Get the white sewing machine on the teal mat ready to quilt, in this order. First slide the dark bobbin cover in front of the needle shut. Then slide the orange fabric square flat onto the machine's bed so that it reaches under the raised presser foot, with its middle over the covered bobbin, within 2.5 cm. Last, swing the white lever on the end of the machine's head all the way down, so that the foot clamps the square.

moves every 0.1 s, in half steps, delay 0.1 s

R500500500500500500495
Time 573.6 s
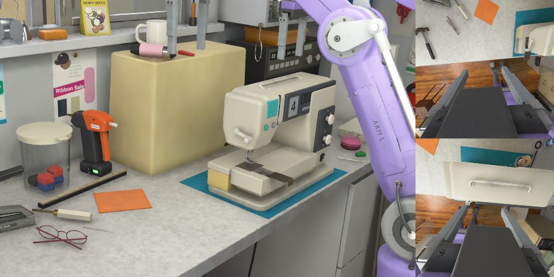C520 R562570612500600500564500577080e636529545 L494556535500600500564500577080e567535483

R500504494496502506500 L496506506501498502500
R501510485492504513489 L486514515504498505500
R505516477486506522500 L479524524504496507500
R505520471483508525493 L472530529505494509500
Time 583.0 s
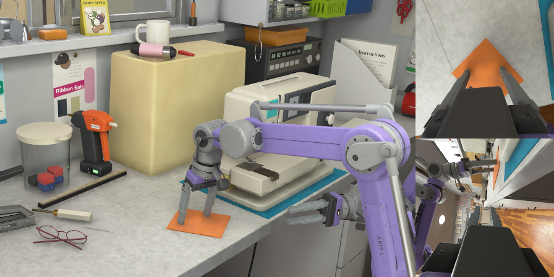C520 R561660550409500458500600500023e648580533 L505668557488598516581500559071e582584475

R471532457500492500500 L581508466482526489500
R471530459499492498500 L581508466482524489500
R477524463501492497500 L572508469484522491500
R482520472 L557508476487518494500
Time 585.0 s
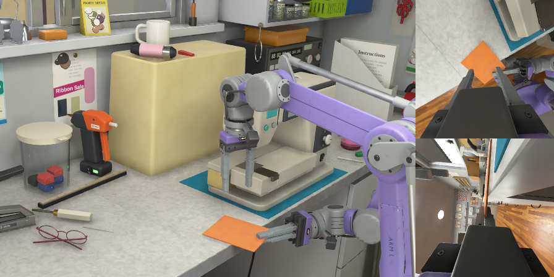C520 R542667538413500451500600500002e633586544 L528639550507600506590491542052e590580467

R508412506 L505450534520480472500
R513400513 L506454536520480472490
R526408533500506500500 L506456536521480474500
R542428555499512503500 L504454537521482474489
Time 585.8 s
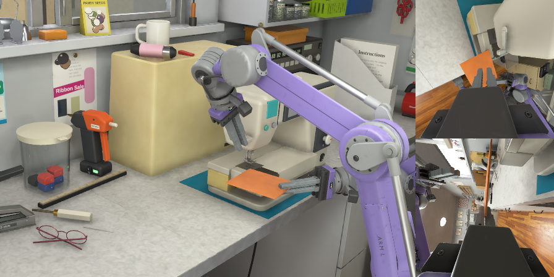C520 R557642556408500462500600500002e661578517 L530618565537584539564447556009e581584474

R551508576500512500500 L507462538517484475500
R537514564 L510474541514486478500
R521516554500502500500 L514492540510490486500
R507514546500502500500 L519508538
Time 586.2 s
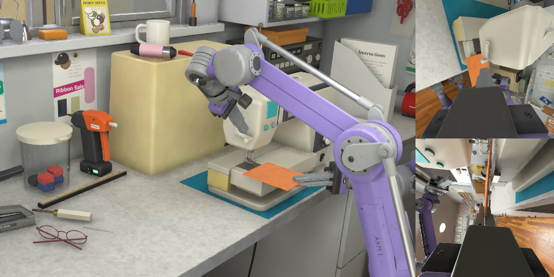C520 R567643571405500468500600500002e654578518 L532611573545572553547431555000e579585476

R493508536 L521518535
R481504530 L517520532502500499500
R473504526 L511512520
R472504524
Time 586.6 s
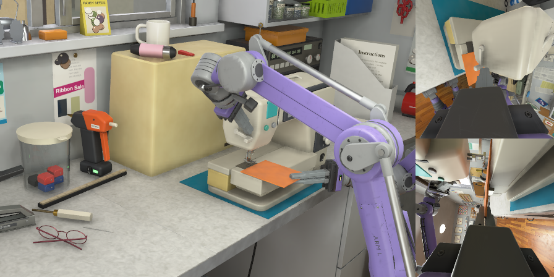C520 R564645578405500469500600500002e650579526 L536614581545571554545429554000e580585476

R472502522
R474502522
R484502514
hold
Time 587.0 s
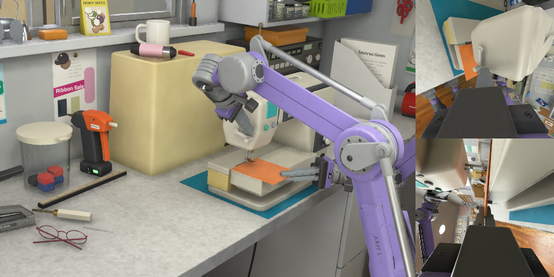C520 R559645583405500469500600500002e648580532 L536614581545571554545429554000e580585476

hold
hold
R500500500500500500526 L500510500
L500520500
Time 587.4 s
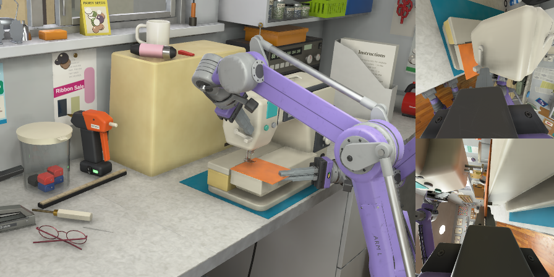C520 R559646583405500469500600500002e647580533 L536614581545571554545429554000e580585476

L500528500
R503500501500500500529 L499530503
R524500509 L497532503
R548500515500500500507 L494534506
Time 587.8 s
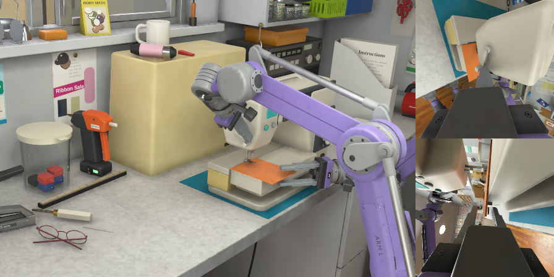C520 R559645583405500469500600500035e647580533 L536620581545571554545429554000e581584476

R560500520 L491532510
R560500522500500500507 L485530511
R558500520 L482526515
R553500518 L479522518
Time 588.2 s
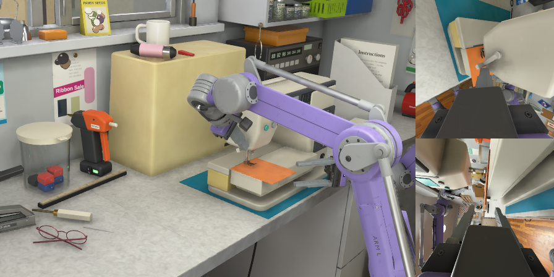C520 R572645588405500469500600500048e647580533 L534627583546571554545429554000e579585477

R533500510 L481516517
L484512514
L485508511
L486506509
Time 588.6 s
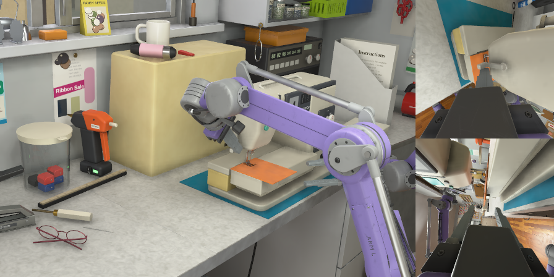C520 R578645589405500469500600500048e647580534 L530630586546571554545429554000e576587480

hold
L493502504
hold
hold
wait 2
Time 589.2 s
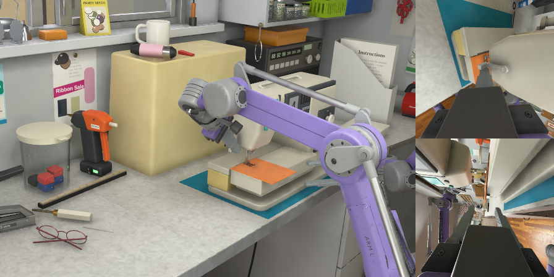C520 R578645589405500469500600500048e647580534 L529630587546571554545429554000e574588482

R499502503
R497502503
hold
R498500501
hold
L494498500501498502510
L491480480500500500508
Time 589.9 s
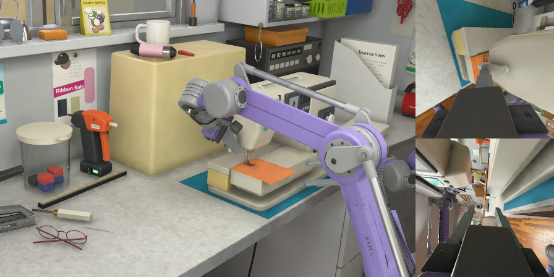C520 R578645590405500469500600500048e647580534 L529630587546571554545429554000e574589482

L485458456500500500531
L475436439
L467426435500500500540
L465434442500500500535
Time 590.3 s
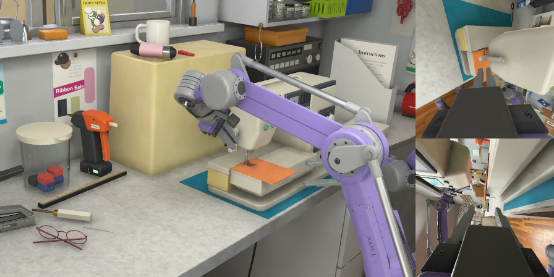C520 R577646590405500469500600500048e647580534 L526622579546571554546429554013e575587479

L472448455
L485470474
L495490491
hold
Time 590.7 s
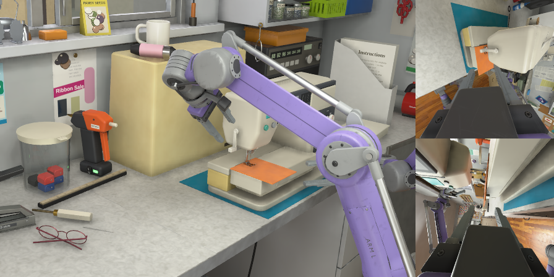C520 R577646590405500469500600500048e647580534 L520611569546571554546429554048e572589479

hold
hold
hold
hold
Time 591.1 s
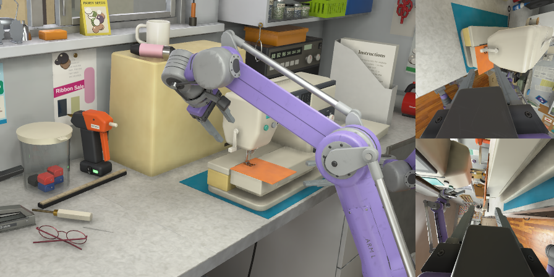C520 R577646590405500469500600500048e647580534 L520611569546571554546429554048e572589479

hold
hold
hold
hold
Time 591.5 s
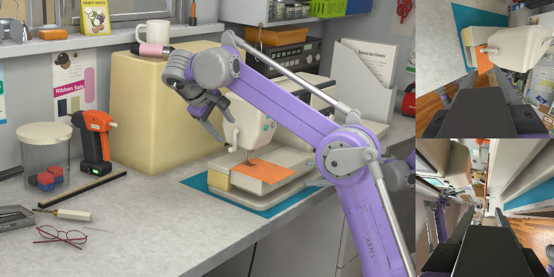C520 R577646590405500469500600500048e647580534 L520611569546571554546429554048e572589479

done
